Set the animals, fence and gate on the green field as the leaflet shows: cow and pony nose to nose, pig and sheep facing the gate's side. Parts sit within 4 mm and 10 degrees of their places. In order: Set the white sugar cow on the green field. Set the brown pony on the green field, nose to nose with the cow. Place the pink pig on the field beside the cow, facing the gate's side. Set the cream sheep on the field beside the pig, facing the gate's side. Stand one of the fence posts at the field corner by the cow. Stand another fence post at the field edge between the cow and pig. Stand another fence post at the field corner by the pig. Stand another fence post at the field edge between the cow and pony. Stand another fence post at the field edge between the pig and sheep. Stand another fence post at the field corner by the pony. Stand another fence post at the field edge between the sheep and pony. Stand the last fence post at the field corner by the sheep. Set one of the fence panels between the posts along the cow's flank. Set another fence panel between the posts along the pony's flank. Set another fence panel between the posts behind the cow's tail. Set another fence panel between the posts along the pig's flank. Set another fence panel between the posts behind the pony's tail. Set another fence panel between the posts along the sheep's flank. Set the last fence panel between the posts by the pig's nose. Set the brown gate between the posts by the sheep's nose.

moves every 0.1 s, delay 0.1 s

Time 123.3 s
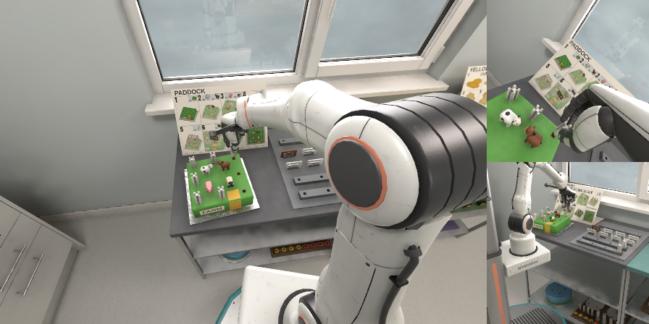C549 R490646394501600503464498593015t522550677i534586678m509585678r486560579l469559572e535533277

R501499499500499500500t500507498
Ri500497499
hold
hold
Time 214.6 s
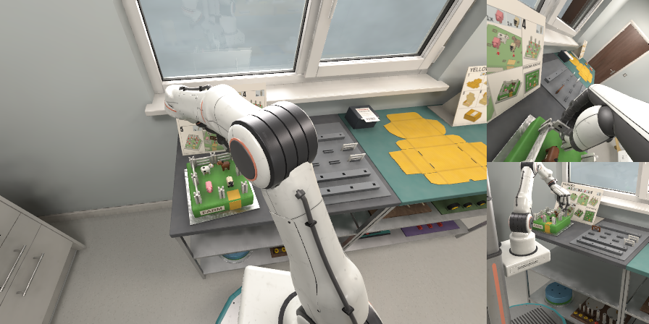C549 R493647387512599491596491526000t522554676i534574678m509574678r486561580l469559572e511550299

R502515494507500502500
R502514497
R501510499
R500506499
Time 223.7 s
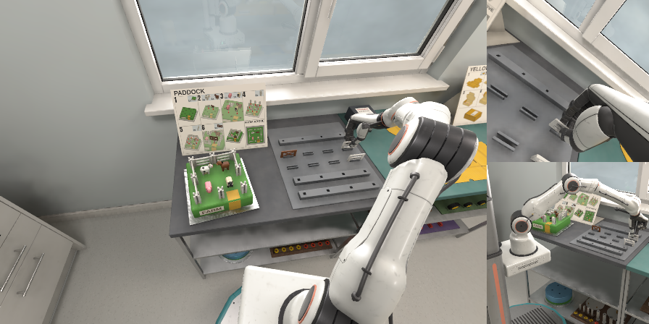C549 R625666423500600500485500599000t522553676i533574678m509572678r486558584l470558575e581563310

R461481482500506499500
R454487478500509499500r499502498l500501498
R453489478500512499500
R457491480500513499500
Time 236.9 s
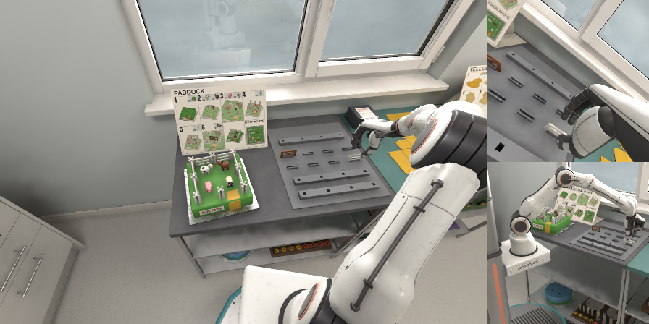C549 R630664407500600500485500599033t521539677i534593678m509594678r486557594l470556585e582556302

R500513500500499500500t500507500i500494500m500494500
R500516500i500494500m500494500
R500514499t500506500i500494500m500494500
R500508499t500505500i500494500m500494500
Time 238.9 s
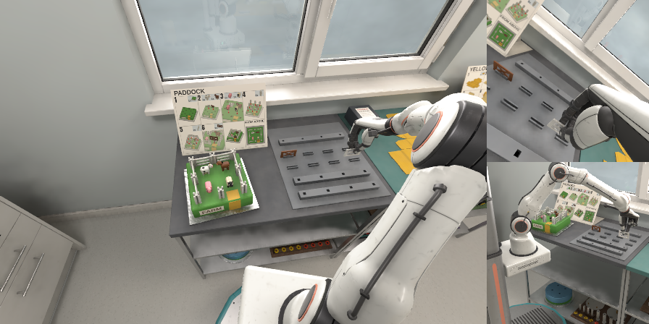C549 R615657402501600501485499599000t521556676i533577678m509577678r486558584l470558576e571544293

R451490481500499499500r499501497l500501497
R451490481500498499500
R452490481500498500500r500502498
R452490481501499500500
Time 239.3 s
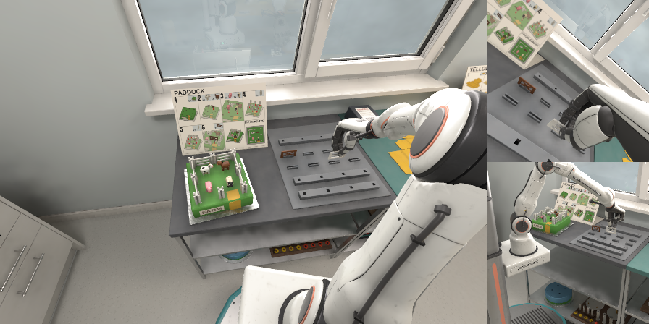C549 R597654395503600502483499599000t521556676i533577678m509577678r486559581l469559573e561537284

R452490480501499499500
R452490480500498499500
R452490481500498500500
R453490481500499500500
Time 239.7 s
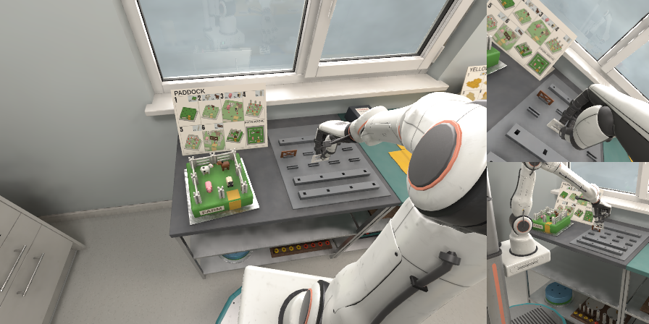C549 R573649385505600504481497598000t521556676i533577678m509577678r486560580l469559573e549531267

R453490481500498499500
R452490481
R453490481501499500500
R453490481501499500500
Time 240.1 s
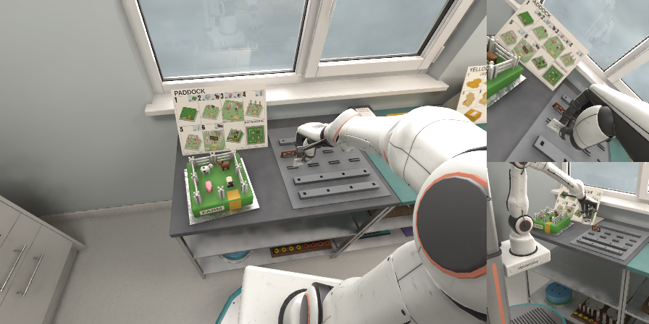C549 R553645377507600505480496598000t521556676i533577678m509577678r486560580l469559573e543529253

R453490481501498500500
R455491483500498500500
R455491483500498500500
R454491482500499500500
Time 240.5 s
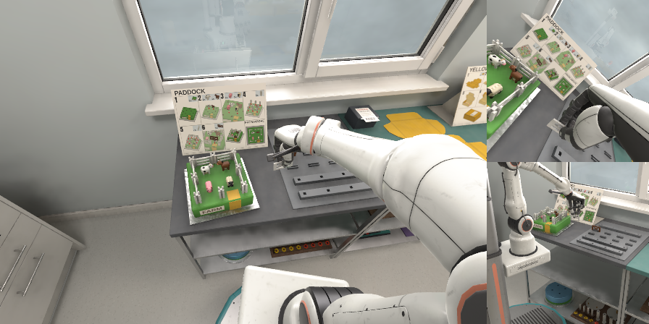C549 R535641370509599508478495597000t521556676i533577678m509577678r486560580l469559573e543530244

R453490481500499500500
R452490481500499500500
R452491481500499500500
R452491481500498500500
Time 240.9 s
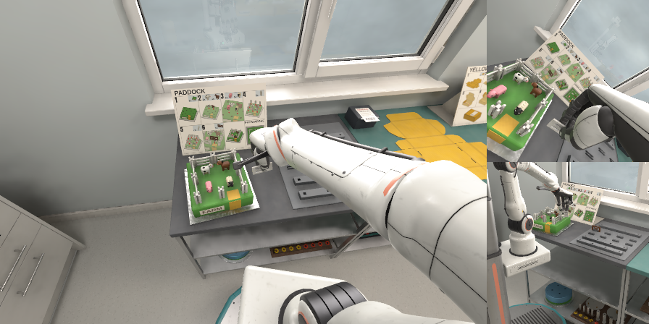C549 R515637362511599509476494597000t521556676i533577678m509577678r486560580l469559573e548531237

R451491481500498500500
R451491481500499500500
R452492481500499500500
R453493481
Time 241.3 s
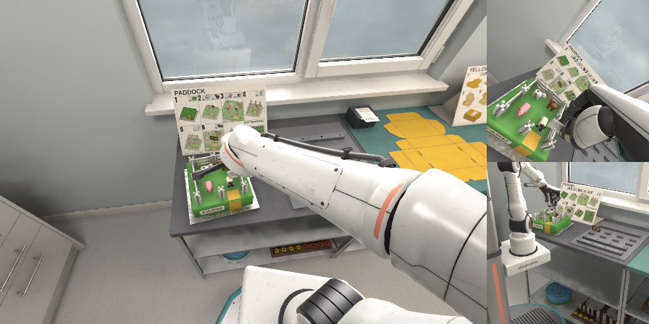C549 R491632353513598512474492596000t521556676i533577678m509577678r486560580l469559573e554531240

R455499482
R458506484499499501500
R471514488
R486518493
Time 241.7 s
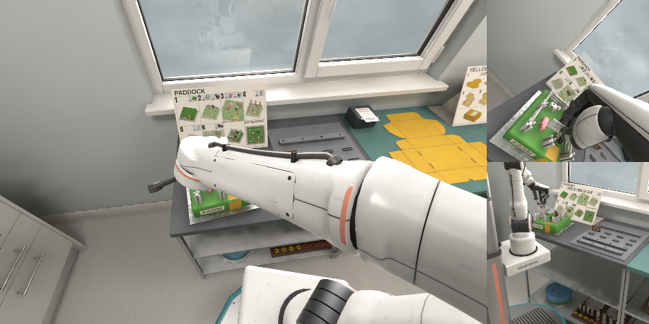C549 R474632347513598513474491596000t521556676i533577678m509577678r486560580l469559573e551530246

R496513497
hold
R501500500
hold
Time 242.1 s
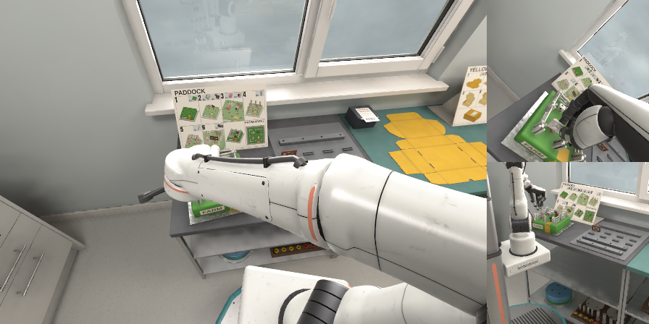C549 R469637345513598512473492596000t521556676i533577678m509577678r486560580l469559573e547529249

hold
hold
R502499500
R503499500
R503500500
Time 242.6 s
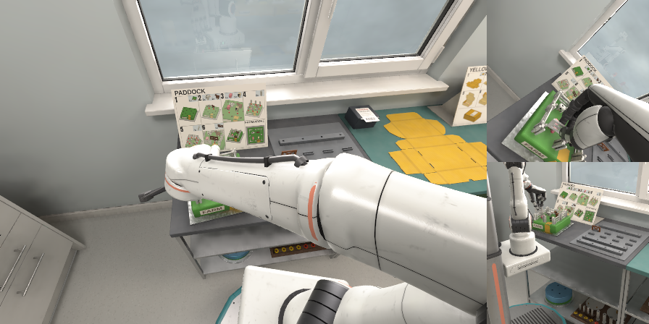C549 R470637345512599512473492596000t521556676i533577678m509577678r486560580l469559573e548529249

hold
hold
R501499500
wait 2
R502502500499501500500
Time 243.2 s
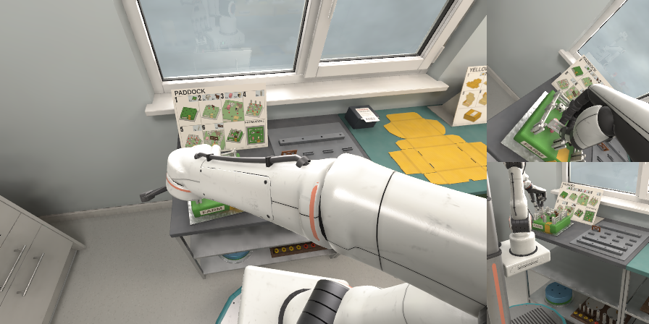C549 R470638345512599512473492596000t521556676i533577678m509577678r486560580l469559573e548529249

R502505501498501500500
R502507501
R502507499499500500500
R500506498
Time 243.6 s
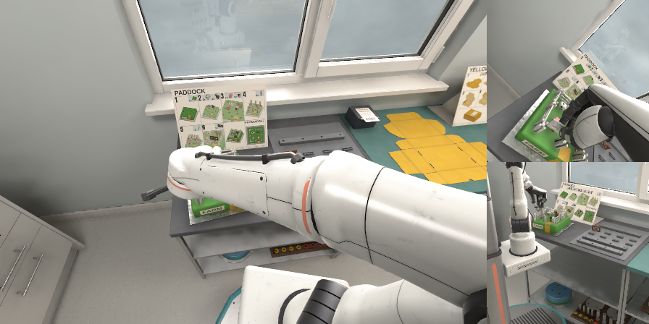C549 R470640345513599510474494596000t521556676i533577678m509577678r486560580l469559573e546529250

R498505499
R499504500
R500504500
R502506500500500503500
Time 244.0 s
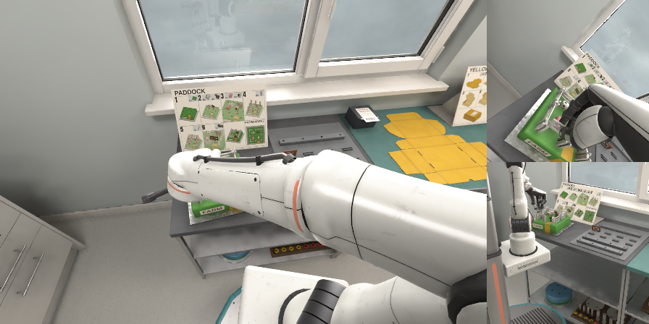C549 R470643345513599509474494596000t521556676i533577678m509577678r486560580l469559573e544529252

R505508500499500505500
R507511501498500508500
R508514502498500510500
R506515501498500507500
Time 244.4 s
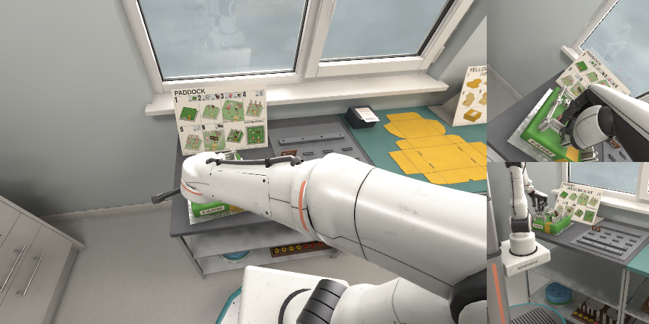C549 R471647345504600507474494597000t521556676i533577678m509577678r486560580l469559573e545529251

R503514499499500503500
R501510499
R501505500
hold
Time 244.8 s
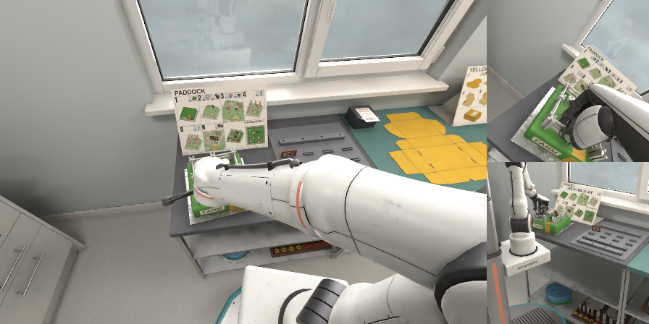C549 R471653345500600506475494597000t521556676i533577678m509577678r486560580l469559573e544529252

hold
hold
R502499499t500505499i500498500m500497499
R502498498t500501500i500499500m500499500
R501495499t500499500i500501500m500501500
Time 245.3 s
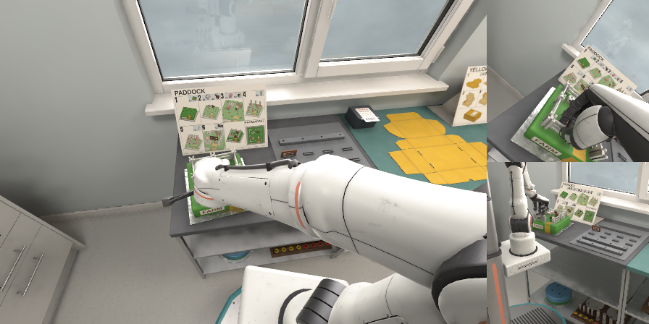C549 R471653345500600506475494597000t521556677i534577678m509577678r486560580l469559573e544529252

R501492499t500499500i500502500m500502500
R501485500t500498499i500503499m500503499
R502478501
R507469505i500502500m500502500
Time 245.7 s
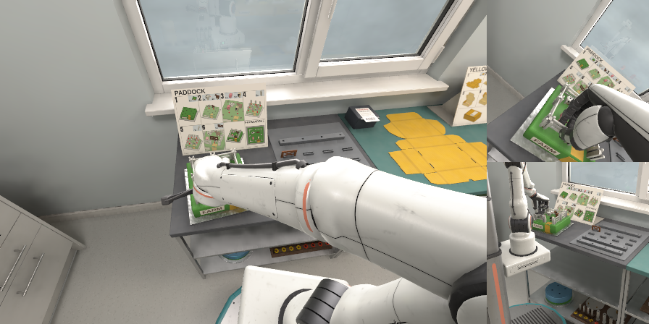C549 R472649345500600506475494597004t521554677i534579678m509579678r486560580l469559573e546529250

R514464511t500499500r500497504l500500503
R526476520500501500500r500498509l500499505
R535493529r500500507l500498504
R539507532499502500500r500499504l501497507
